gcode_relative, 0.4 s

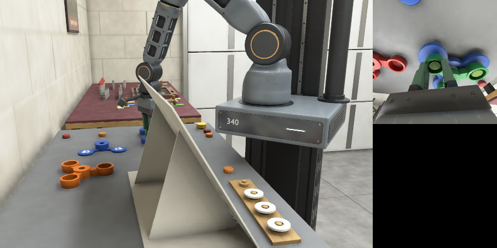R 114 -386 60, -1 0 -100, -40 -91 0, 30. Base. Camera 1015 325 360, -82 -52 -25, -53 85 -1

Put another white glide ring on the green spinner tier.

G91 G1 X3.0 Y6.4 Z43.2 A0.1 B0.3 C1.2 S29.7
